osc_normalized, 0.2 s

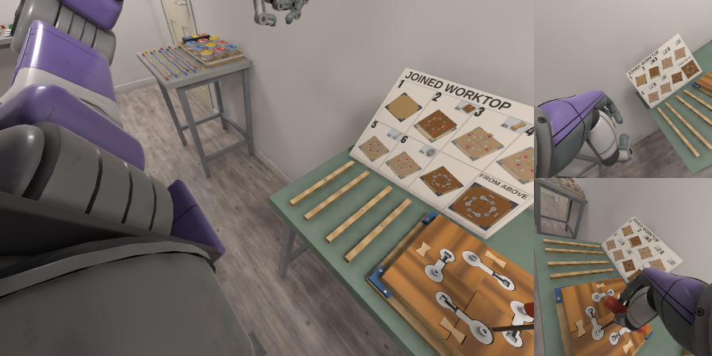R 440 -140 194, 1 3 -100, 80 60 3, 13, tips 15 32 125, 22 61 125, 4 60 125, -13 58 122. L 397 401 408, 0 0 -100, -100 0 0, 12, tips 18 -28 106, 18 -66 108, 6 -43 74, -10 -40 65. Base. Head 53 49. Camera 114 62 505, 39 52 -76, 80 -60 0

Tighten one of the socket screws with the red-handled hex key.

[0.000, -0.008, -0.051, 0.000, 0.000, -0.056, 0.99, 0.000, 0.000, 0.000, 0.000, 0.000, 0.000, 0.000, 0.000, 0.000, 0.000, 0.000, 0.000, 0.000, 0.000, 0.000, 0.000, 0.000, 0.000, 0.74, 0.000, 0.000, 0.000, 0.000, 0.000, 0.000, 0.000, 0.000, 0.000, 0.000, 0.000, 0.000, 0.000, 0.000, 0.000, 0.000, 0.000]
